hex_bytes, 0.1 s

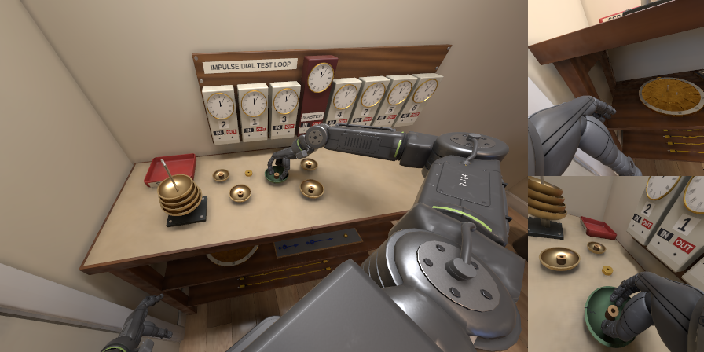R 46 440 460, -19 95 -24, -79 0 61, 30, tips 13 18 104, 20 60 106, 5 61 105, -8 34 56, -18 33 51. L -274 606 78, 35 90 24, 60 -1 -80, 81, tips 13 10 103, 18 -89 104, 3 -89 105, -11 -90 102, -24 -88 86. Base. Head -33 44. Camera 1311, 0 70 72, 100 0 0

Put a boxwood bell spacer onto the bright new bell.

800800800800800800A09800800800800800800800800800800800800800800800800800800800800800000800800800800800800800800800800800800800800800800800800800800
